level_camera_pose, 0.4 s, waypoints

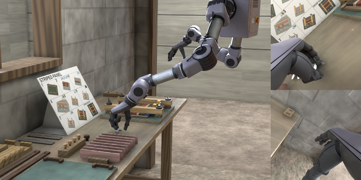R 288 360 2781, 0 100 0, -89 0 46, 96, tips 15 -12 123, 26 105 124, 5 106 125, -16 106 122, -40 102 103. L -65 565 1882, 0 100 0, 90 0 -43, 30, tips 15 -24 124, 22 -69 126, 5 -69 125, -11 -40 66, -27 -38 60. Base. Camera 597, 0 20 98, 100 -1 0
R572590945500600500411500546096t500500500i500500500m500500500r500500500l500500500 L484641721500600500590500457030t500500500i500500500m500500500r500500500l500500500 B500500500

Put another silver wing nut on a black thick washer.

L483643721500600500590500457031t499500500
